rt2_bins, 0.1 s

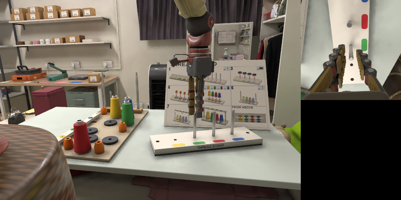R 530 -380 924, 0 0 -100, -95 -32 0, 24. Base. Camera -169 -351 1142, 95 18 -25, 17 -98 -3

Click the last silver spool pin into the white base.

0 131 133 144 128 128 128 209 128 128 128
